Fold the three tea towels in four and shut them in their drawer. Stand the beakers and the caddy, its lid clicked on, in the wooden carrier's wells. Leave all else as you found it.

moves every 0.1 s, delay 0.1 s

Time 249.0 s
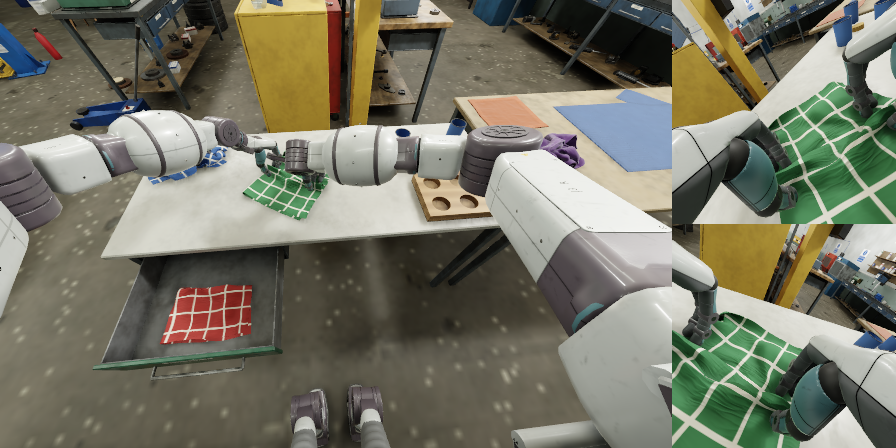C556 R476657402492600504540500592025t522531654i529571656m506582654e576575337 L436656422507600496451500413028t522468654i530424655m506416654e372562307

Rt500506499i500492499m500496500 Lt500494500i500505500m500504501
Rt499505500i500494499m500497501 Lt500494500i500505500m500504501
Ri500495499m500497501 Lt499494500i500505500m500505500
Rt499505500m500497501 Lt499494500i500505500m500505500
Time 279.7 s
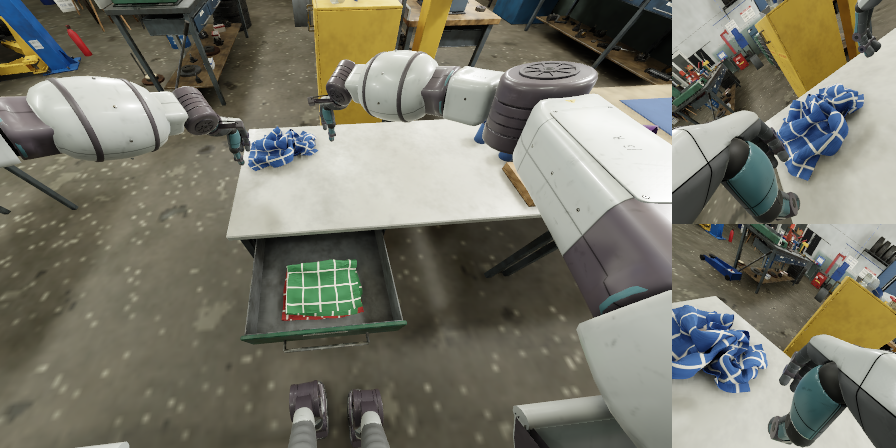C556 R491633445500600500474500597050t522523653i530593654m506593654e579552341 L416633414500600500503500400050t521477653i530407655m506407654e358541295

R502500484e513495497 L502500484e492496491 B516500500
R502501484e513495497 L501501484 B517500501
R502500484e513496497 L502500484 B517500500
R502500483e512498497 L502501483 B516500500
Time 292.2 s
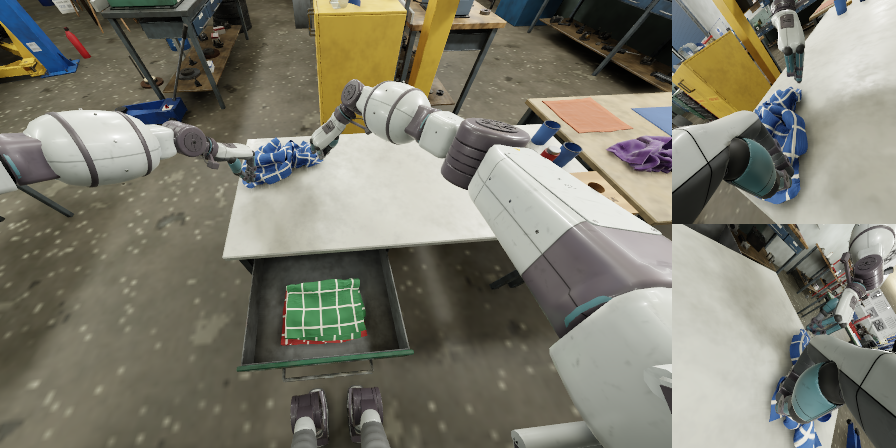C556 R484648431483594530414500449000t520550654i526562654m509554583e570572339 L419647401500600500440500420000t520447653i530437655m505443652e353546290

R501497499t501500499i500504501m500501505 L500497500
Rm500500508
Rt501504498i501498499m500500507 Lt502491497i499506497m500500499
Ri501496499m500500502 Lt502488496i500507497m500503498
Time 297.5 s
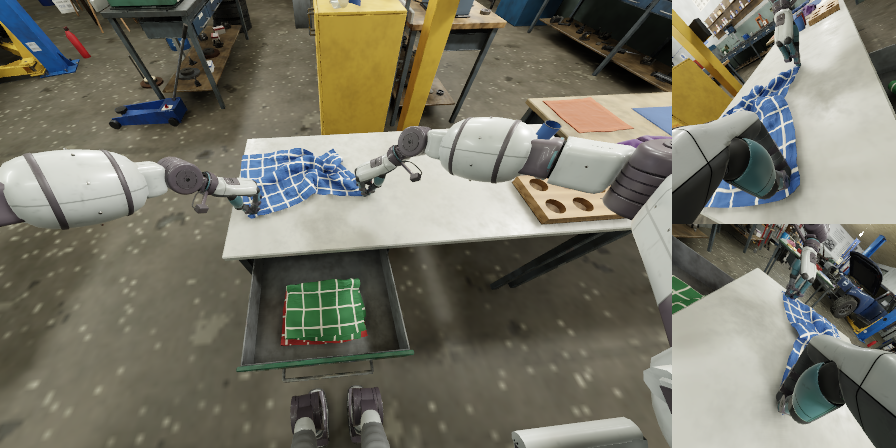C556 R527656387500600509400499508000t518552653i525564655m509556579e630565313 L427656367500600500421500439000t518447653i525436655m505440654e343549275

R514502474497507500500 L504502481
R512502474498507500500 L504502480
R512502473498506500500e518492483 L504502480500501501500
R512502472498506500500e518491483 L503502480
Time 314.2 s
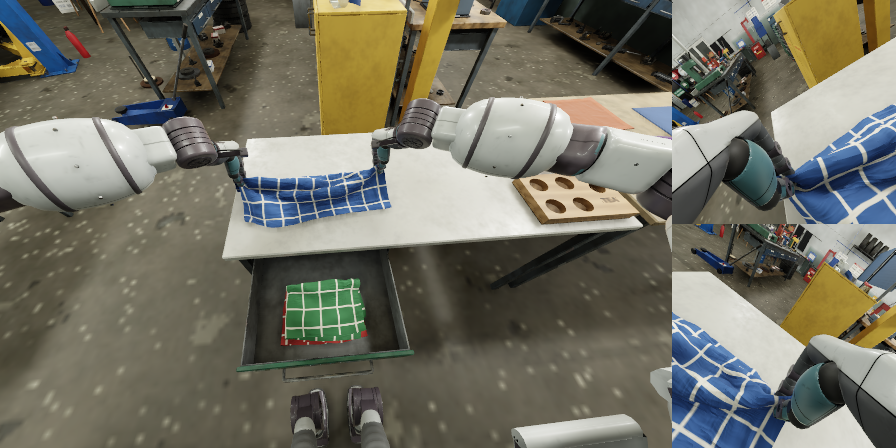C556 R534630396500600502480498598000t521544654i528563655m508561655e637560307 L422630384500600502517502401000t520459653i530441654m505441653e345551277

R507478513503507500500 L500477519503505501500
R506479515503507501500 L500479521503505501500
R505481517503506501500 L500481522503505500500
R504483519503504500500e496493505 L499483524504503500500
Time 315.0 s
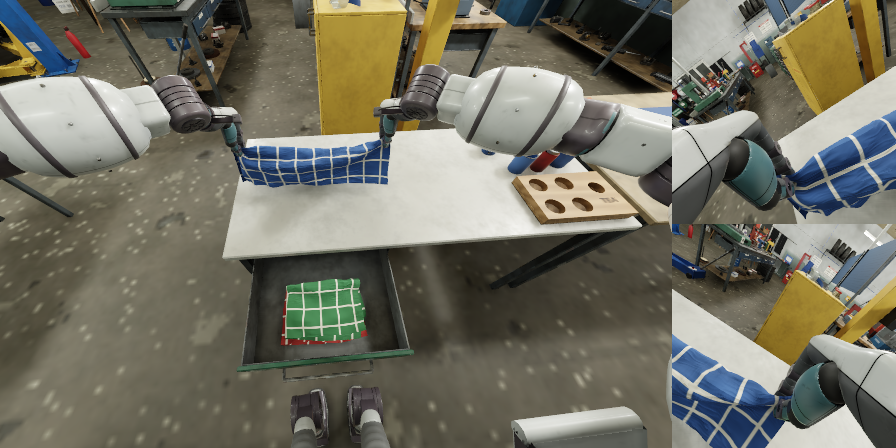C556 R538615412499599511491489599000t521544654i528563655m508561655e636555310 L422615402499599511509511401000t521459653i530440654m505441653e348546284

R502491527504500500500 L500491526504500501500
R500492525503500500500 L500493524
R500494522503500500500 L500495521503500500500e508498511
R500496517 L501496516
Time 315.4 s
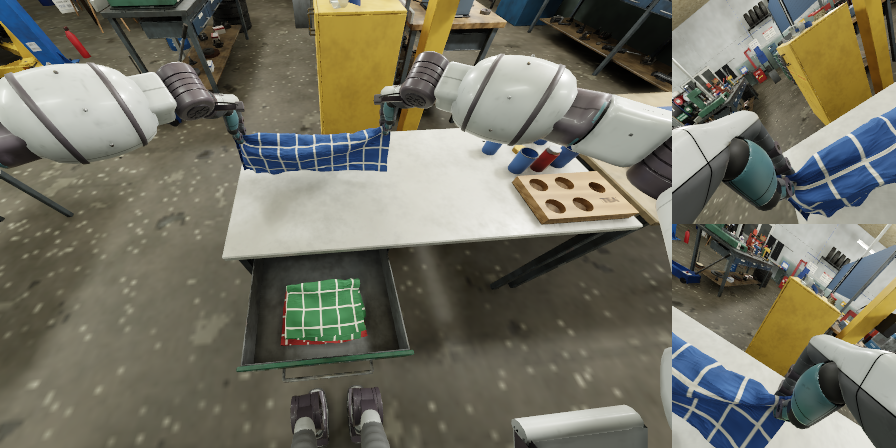C556 R538611422499599515491485598000t521544654i528563655m508561655e632555313 L422612413499599515508515401000t521459653i530440654m505441653e352545289

R501498512502500500500 L500498510502500500500
R500499506 L501499505
R500500502
hold
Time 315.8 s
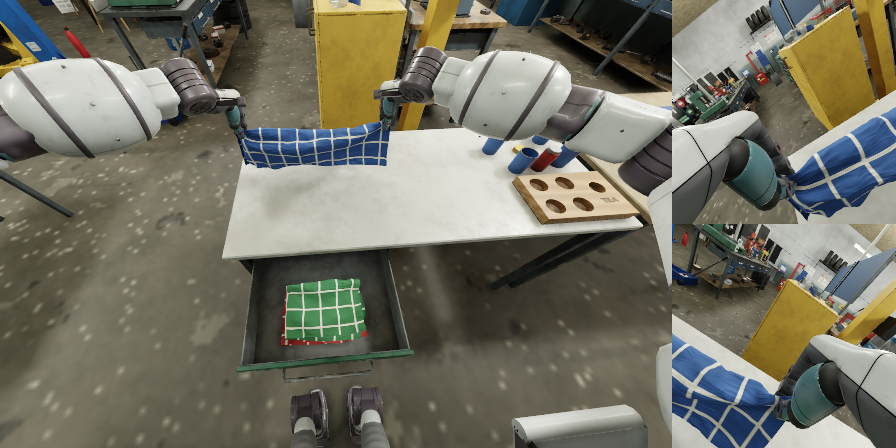C556 R539610427499599517491483598000t521544654i528563655m508561655e630555315 L422611417499599517508517402000t521459653i530440654m505441653e354545291

hold
hold
hold
hold
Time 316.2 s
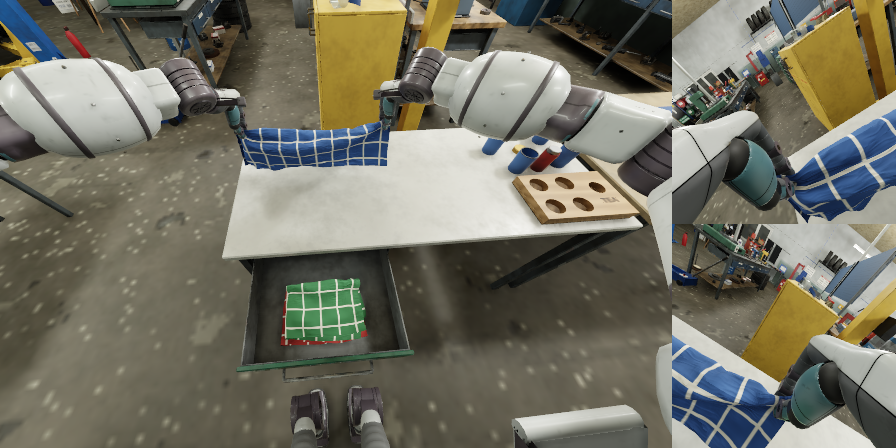C556 R539610427499599517491483598000t521544654i528563655m508561655e630555315 L422611417499599517508517402000t521459653i530440654m505441653e354545291

hold
hold
hold
hold
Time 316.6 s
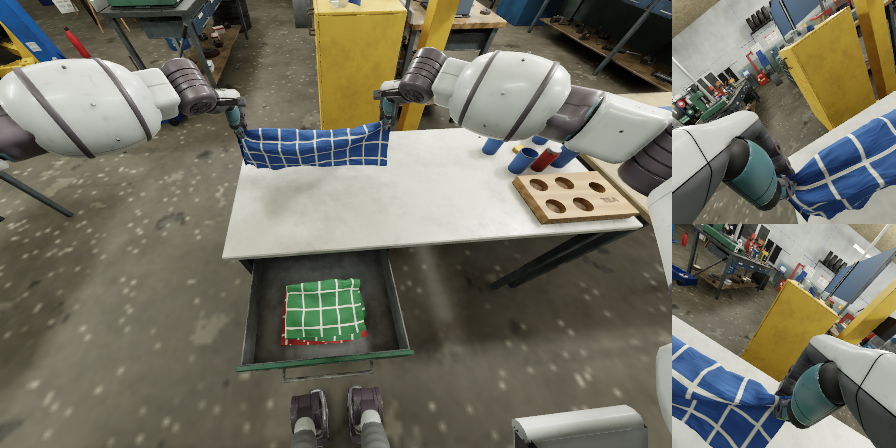C556 R539610427499599517491483598000t521544654i528563655m508561655e630555315 L422611417499599517508517402000t521459653i530440654m505441653e354545291

hold
hold
hold
hold
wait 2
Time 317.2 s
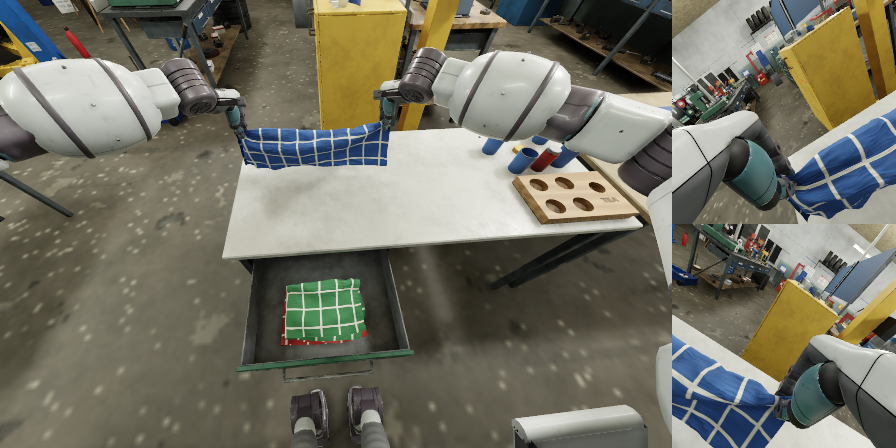C556 R539610427499599517491483598000t521544654i528563655m508561655e630555315 L422611417499599517508517402000t521459653i530440654m505441653e354545291

hold
R501503505 L499503505
R501507511 L497508510
R501515515501500501500e493504505 L496515514
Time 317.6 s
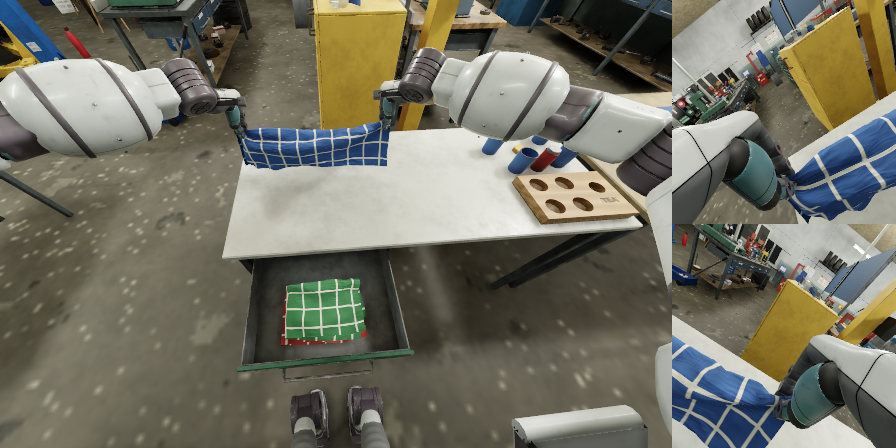C556 R539611428499599517491483598000t521544654i528563655m508561655e630555316 L422611418499599517508517402000t521459653i530440654m505441653e354545292

R502520513 L496521512501500500500
R502521498503500500500 L499520498503500500500
R502517481504500500500 L501517482504500501500
R503514470505500500500 L502512471505500501500e486508481
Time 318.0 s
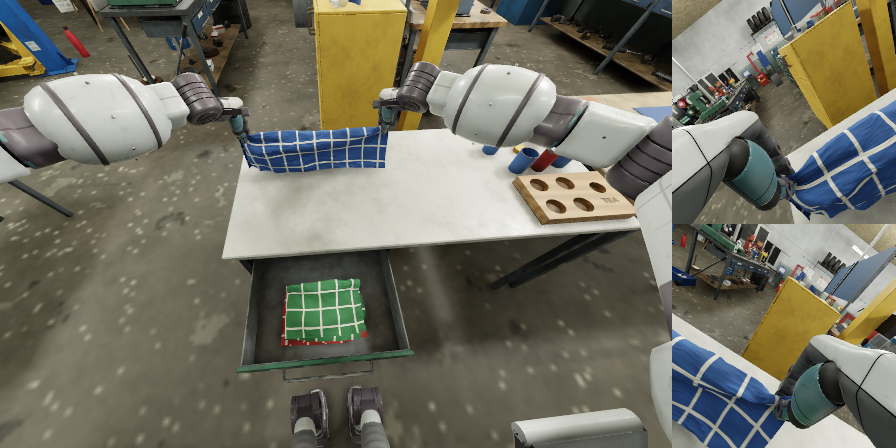C557 R539619429499598519491481598000t521544654i528563655m508561655e628558315 L421619419499598519508519402000t521459653i530440654m505441653e356549292

R503510469505500501500 L502511468505500500500e486507480
R503514470504500501500 L502514469505500500500
R503517472504500500500 L502517472504500501500
R502518473504500500500 L503518473504500501500
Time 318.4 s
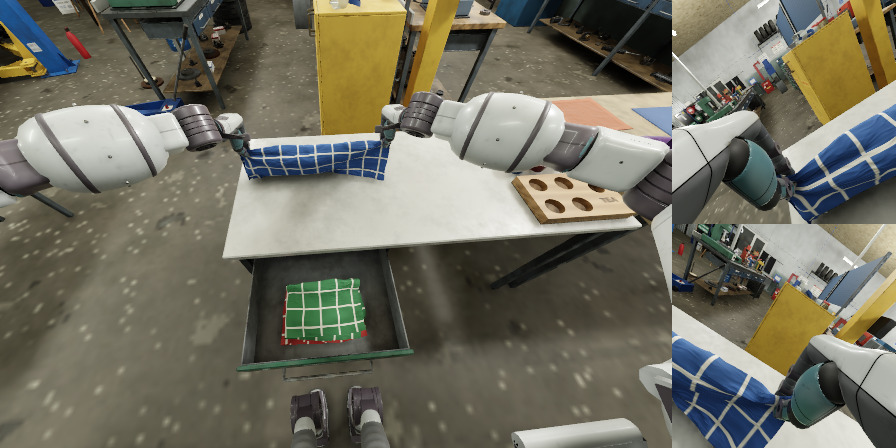C556 R541624418498597526492474596000t521544654i528563655m508561655e635562309 L422624408498597526508526404000t521459653i530440654m505441653e350553285

R502517473505500500500e513508483 L503517473505500500500
R503517471505500501500 L503516471505500500500
R503517471505500501500 L502516471505500500500
R502517471504500500500 L503517471505500500500e492510483
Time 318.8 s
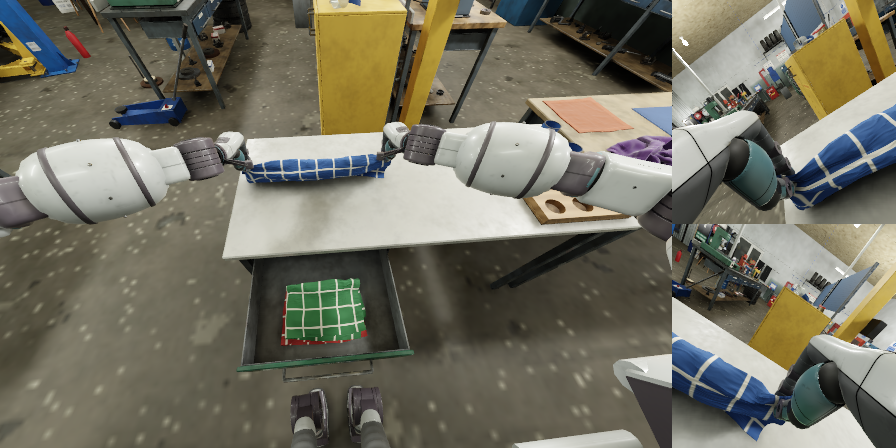C556 R542631407497594533492467594000t521544654i528563655m508561655e641567302 L423631397497595532508533406000t521459653i530440654m505441653e346559277

R502517473504500500500 L503518472505500501500
R502518473505500500500 L503518473504501501500
R503518473505500500500e509508483 L502518473504500500500
R502517472505500500500e508507485 L502517472504500500500
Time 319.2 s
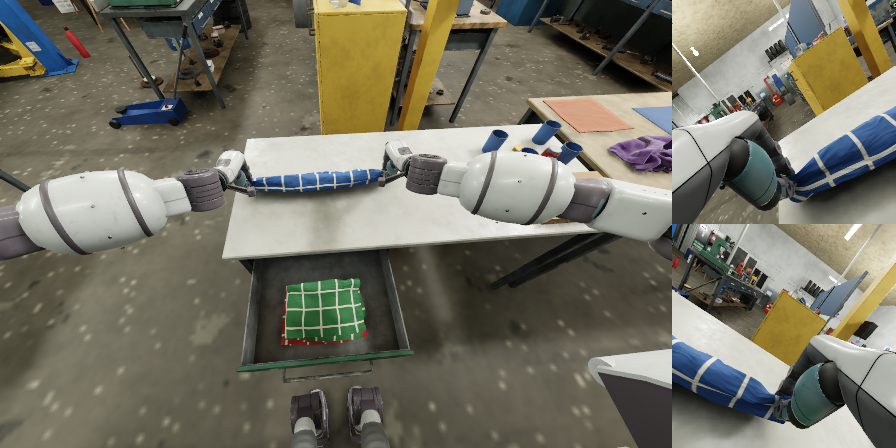C556 R543637396497592539492461592000t521544654i528563655m508561655e645571294 L424638385496592539508539408000t521459653i530440654m505441653e343563269

R502516472504500501500 L503516471505500500500
R502519471504500501500 L503518471504500501500
R503516472504500500500 L503516473504500501500
R502516472504500500500 L503515472504500500500e497507487
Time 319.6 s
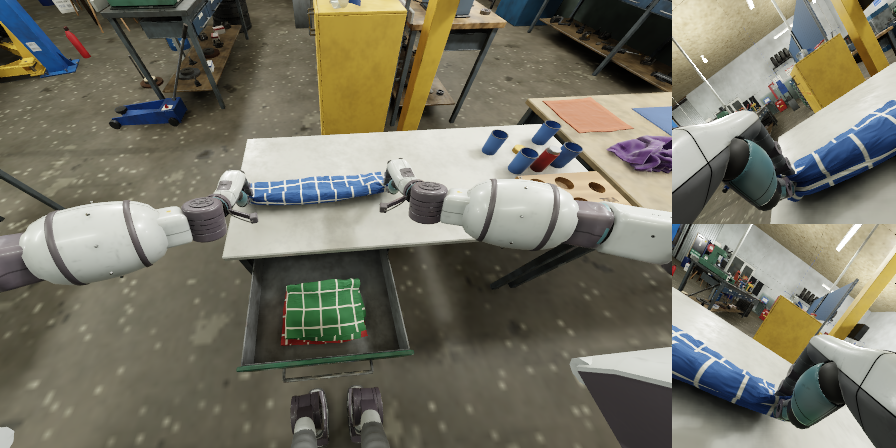C556 R543644385496589545493455589000t521544654i528563655m508561655e648575287 L425644374496589545508545411000t521459653i530440654m505441653e341568263

R502516471503500500500 L502516471504500500500
R503515471503500500500e506505486 L503514471503500500500
R502512471503500500500e506503487 L503512471502500500500
R502509473e506502489 L503508473
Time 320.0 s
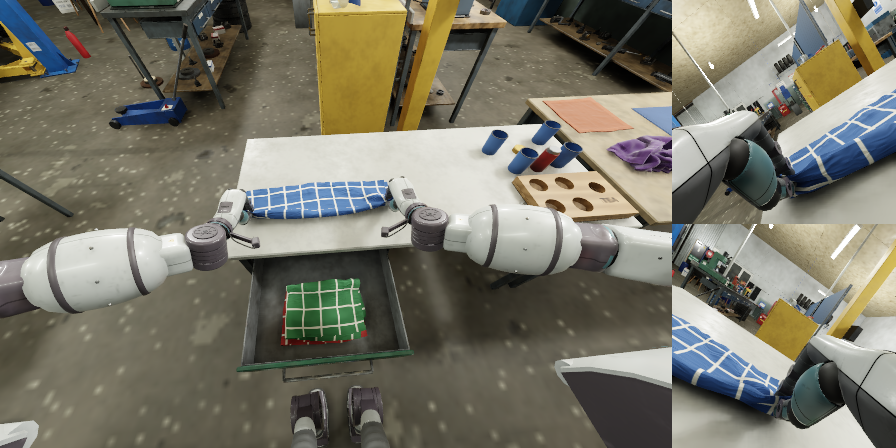C556 R544650373496587549492451587000t521544654i528563655m508561655e651579281 L426650363496587549508549413000t521459653i530440654m505441653e340571257

R502508475 L502508476
R502505482 L502505482500500501500
R501501488 L502502488
R500501494 L501502493500500500500
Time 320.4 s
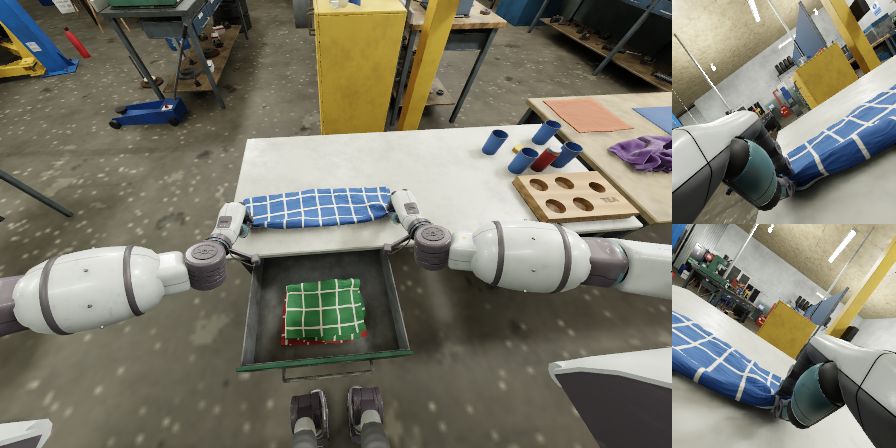C556 R545652364496586550493450586000t521544654i528563655m508561655e653579277 L427652354495587550507550414000t521459653i530440654m505441653e338573252

R500501498
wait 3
Rt504533487m499490495 Lt504469489i498518492m501507497
Rt503518493i501494497m498503499 Lt503483495i499501500m501494501
Rt501487500i502524503m498525502 Lt501513501i500475504m500470504
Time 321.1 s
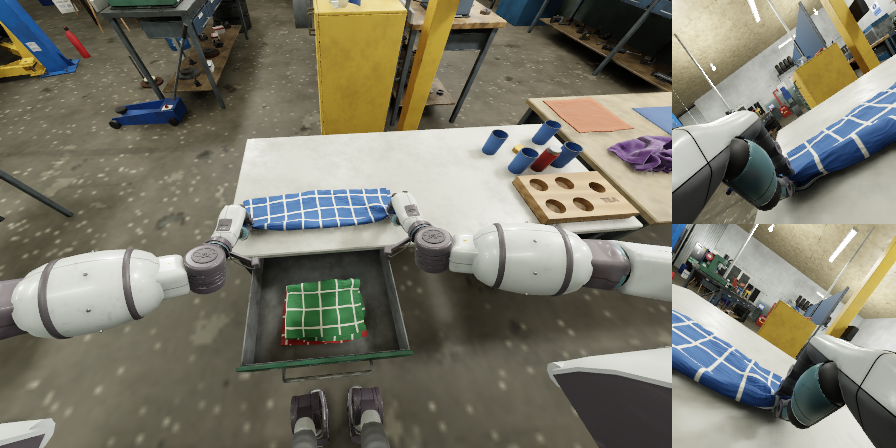C556 R545652363496587550493450586000t521544654i528563655m508561655e653579276 L427653353496587550508550414000t521459653i530440654m505441653e338573251

Rt501467499i501537501m498544500 Lt500532500i500457502m499454503
Rt500459500i500539500m499540500 Lt500539500i500455499m500463500
Rt500471499i500521498m500523498 Lt500526500i500471497m501482498
Rt500483499i500513498m500509499 Lt500520499i499487497m501491498
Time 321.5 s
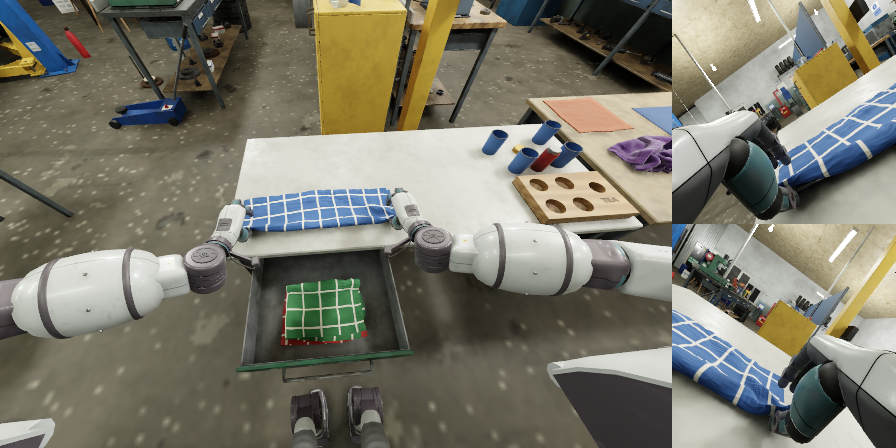C556 R545652363496586550493450586055t522522654i530595657m505599655e653579276 L427652353496586550508550414054t521477654i530405658m505401657e338573251

Rt500485499 Lt500518499
Rt500484499m500502500 Lt500519498
Rt500483499 Lt500520499
Rt500483499 Lt500521499
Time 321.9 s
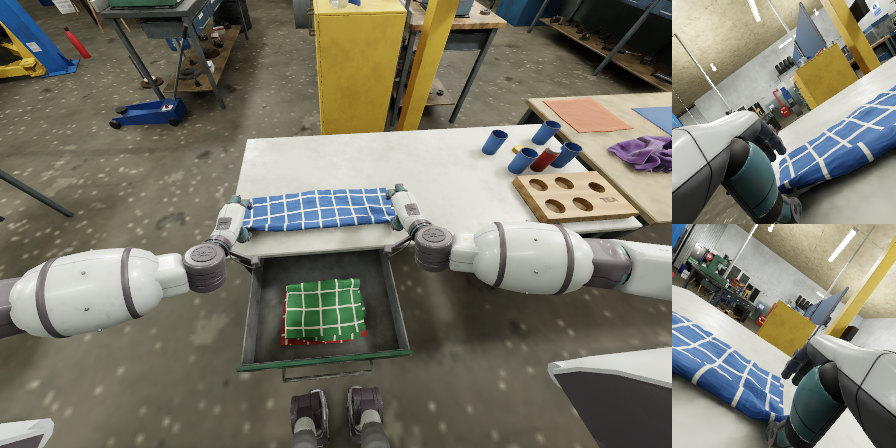C556 R545651363496587550493450586073t522515653i530608655m506608654e653579276 L427652353496587550508550414072t522484652i530392655m506392655e338572252

Rt500483500
Lt500519499
R500504498499499500500t499483500 L500505498499500500500t500519499
R500504497498499500500 L500504497498500500500t500519499
